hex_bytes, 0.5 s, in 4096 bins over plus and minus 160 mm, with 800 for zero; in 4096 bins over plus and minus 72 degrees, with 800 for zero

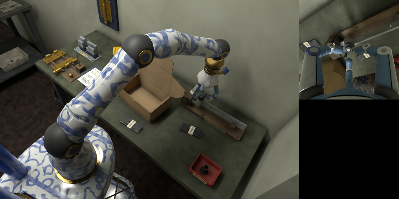R 265 701 598, -1 100 -1, -7 -1 -100, 31, tips 0 -24 133, 20 12 133, -20 12 133. Base. Camera 810, 3 78 63, 100 -4 0

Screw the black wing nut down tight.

80B8E969578281F71671780071A8BC8D587C8B772687B8BA800800800
